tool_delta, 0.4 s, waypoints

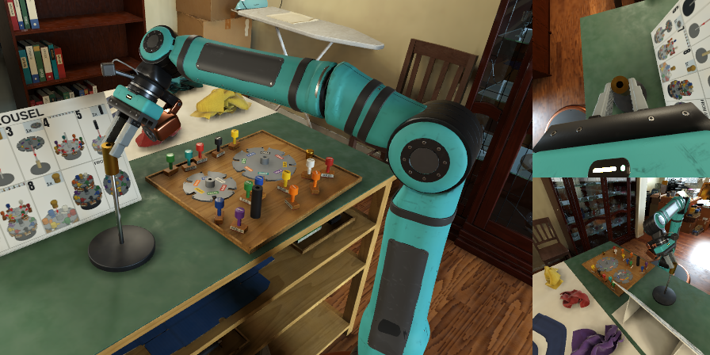R -282 435 774, -44 77 -47, -73 0 68, 27. Camera 1523, 4 53 85, 100 -7 0

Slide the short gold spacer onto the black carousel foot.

R414500602500500500473
